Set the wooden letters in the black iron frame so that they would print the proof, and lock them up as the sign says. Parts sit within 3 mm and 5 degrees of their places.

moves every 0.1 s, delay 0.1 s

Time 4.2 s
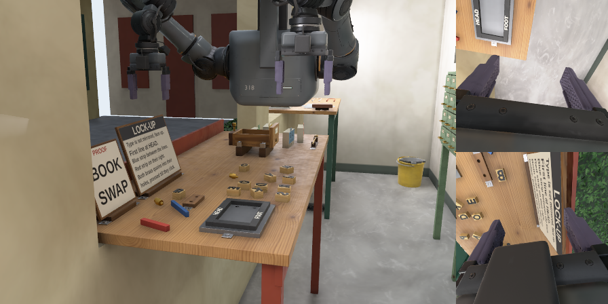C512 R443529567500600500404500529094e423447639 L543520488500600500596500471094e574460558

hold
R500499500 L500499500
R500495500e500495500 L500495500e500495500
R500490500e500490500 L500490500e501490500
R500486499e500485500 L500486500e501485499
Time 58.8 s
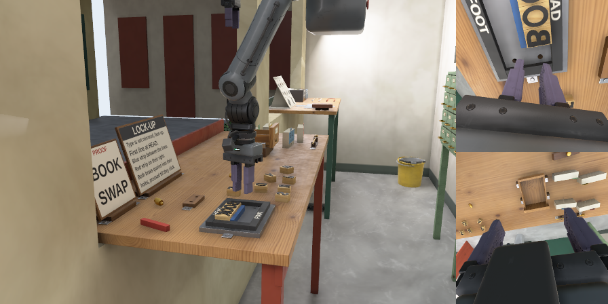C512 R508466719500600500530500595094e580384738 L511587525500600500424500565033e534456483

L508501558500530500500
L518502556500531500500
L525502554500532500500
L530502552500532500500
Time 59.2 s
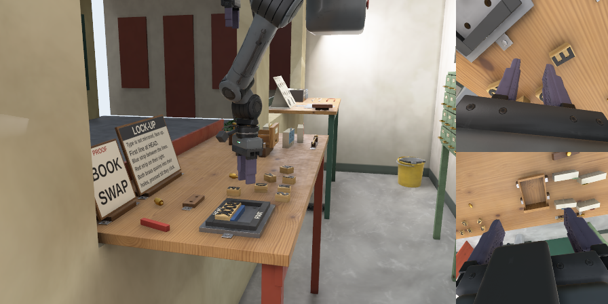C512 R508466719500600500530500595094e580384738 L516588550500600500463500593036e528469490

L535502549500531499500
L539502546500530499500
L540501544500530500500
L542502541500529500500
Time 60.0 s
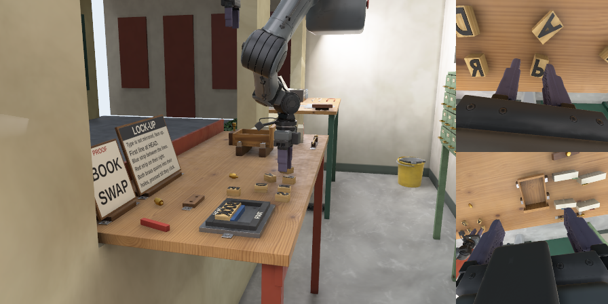C512 R508466720500600500530500595094e580384739 L549589586500600500546500589036e523497514

L505500503
L500500499500500500500
hold
hold
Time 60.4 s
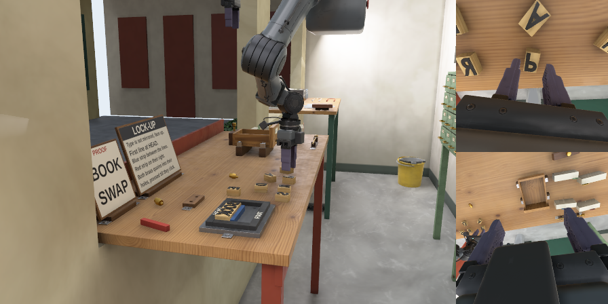C512 R508466719500600500530500595094e580384739 L552589588500600500551500586036e524500517

L501510499
L502519499500499500500
L501520498
L500516500500500500464
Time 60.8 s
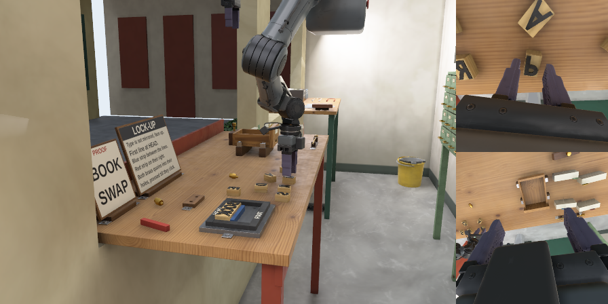C512 R508466719500600500530500595094e580384739 L552594587500600500550500586036e524500517

L499509500
hold
hold
hold
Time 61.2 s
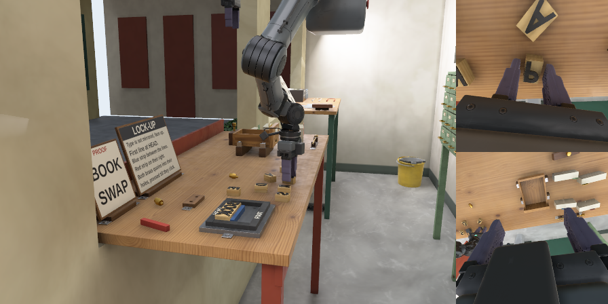C512 R508466719500600500530500595094e580384739 L552598587500600500550500586035e524501518

hold
hold
hold
L500498500
L501486500
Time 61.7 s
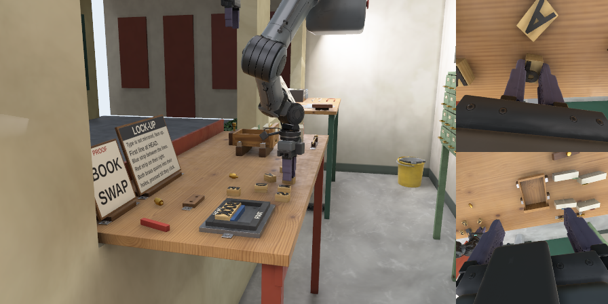C512 R508466719500600500530500595094e580384739 L552598587500600500550500586023e524501518

L499474499500498500500
L492473493500491500500
L484479485500482500500
L474489474500471500500
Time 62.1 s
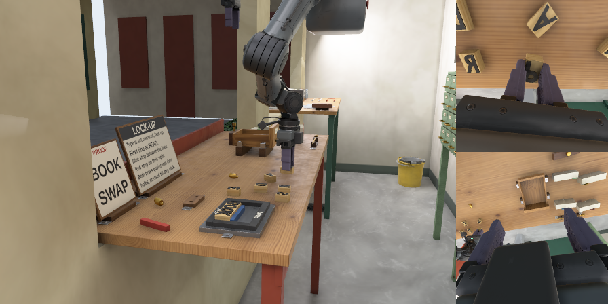C512 R508466720500600500530500595094e580384739 L550587585500600500542500591023e524499515

L465497468500461500500
L461501464500457500500
L461501464500456500500
L464500463500456500500
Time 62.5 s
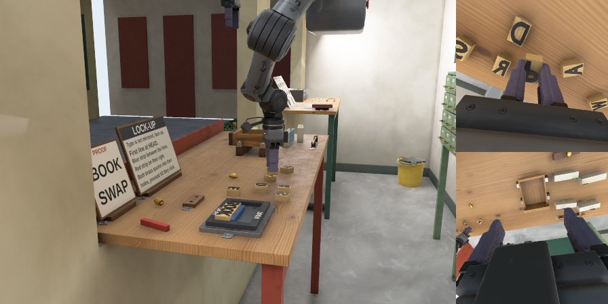C512 R508466719500600500530500595094e580384739 L534586571500600500483500599023e526488501

L467500462500456500500
L472501460500456500500
L477500458500456501500
L482500456500457501500
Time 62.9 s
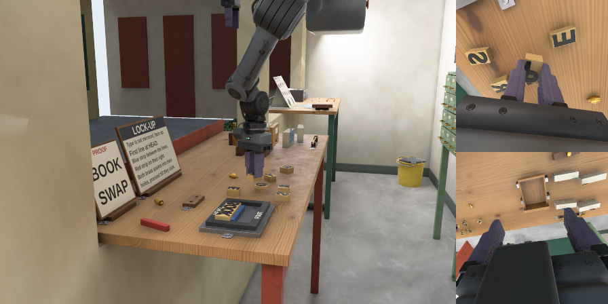C512 R508466719500600500530500595094e580384739 L520586554500600500425500566023e529476492

L485500454500457500500
L488500453500456500500
L491501453500456500500
L493501452500456500500
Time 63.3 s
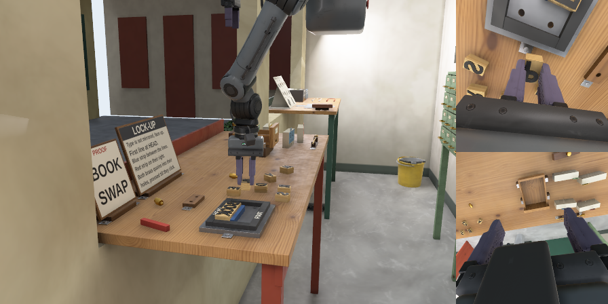C512 R508466719500600500530500595094e580384739 L513586534500600500400500504023e533464485

L494500451500456500500
L497500450500456500500
L499500449500456500500
L501500450500457500500
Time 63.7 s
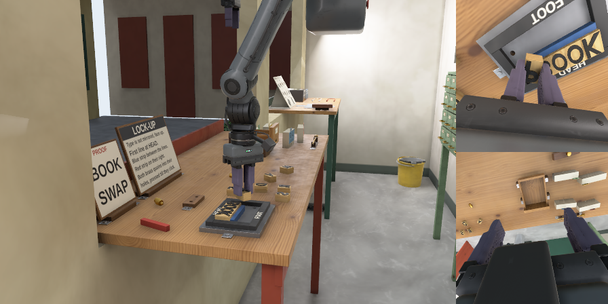C512 R508466719500600500530500595094e580384739 L511587512500600500420500440023e536453482

L501500452500460500500
L502500461500467500500
L502500471500475500500
L501500484500487500500
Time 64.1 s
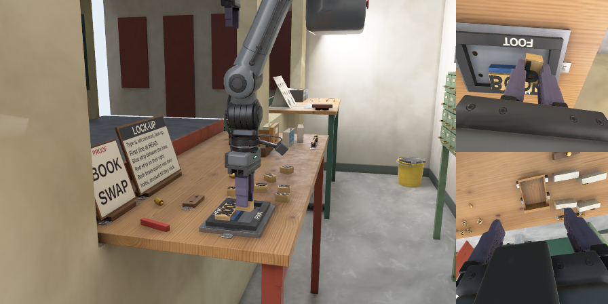C512 R508466719500600500530500595094e580384739 L511586492500600500464500407023e537447480

L501500495499496500500
hold
hold
L499507501501500500500
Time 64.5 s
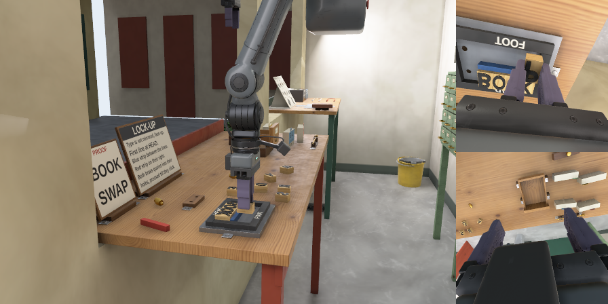C512 R508466719500600500530500595094e580384739 L511587490500600499471499404023e537447480

L499513501
L499512502
L497507501
L496504500
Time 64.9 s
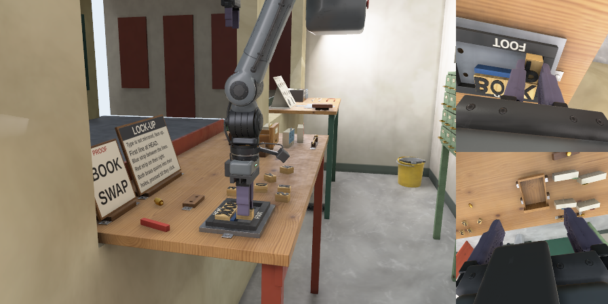C512 R508466719500600500530500595094e580384739 L511591490500600500471500404023e537451481

L497503500
L499504501
L500506500
L500507498
